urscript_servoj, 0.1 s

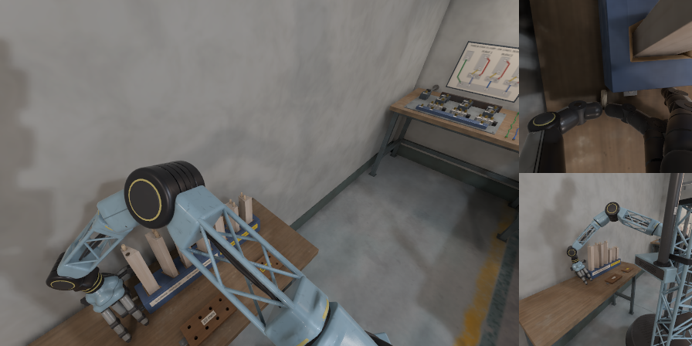R joints -43 63 29 83 -43 59 -119, 441 609 6, 5 -24 -97, -88 -47 8, 2, tips 0 -17 158, 30 101 173, 0 9 160, -30 113 166. Torso joints 466. Base. Camera 25 193 908, 76 -10 -64, -13 -99 0
servoj([-0.7527, 1.0989, 0.5116, 1.4445, -0.7421, 1.0216, -2.0823])
rq_move(251)
set_thumb([0.000, -0.017, 0.158])
set_index([0.030, 0.101, 0.173])
set_middle([0.000, 0.009, 0.160])
set_ring([-0.030, 0.113, 0.166])
set_torso([0.466])
set_base([0.000, 0.000, 0.0000])

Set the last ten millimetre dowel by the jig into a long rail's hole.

servoj([-0.7788, 1.1050, 0.5072, 1.4298, -0.7451, 1.0243, -2.0600])
rq_move(255)
set_thumb([0.000, -0.014, 0.156])
set_index([0.030, 0.100, 0.173])
set_middle([0.000, 0.005, 0.158])
set_ring([-0.030, 0.106, 0.170])
set_base([0.000, 0.000, -0.0003])
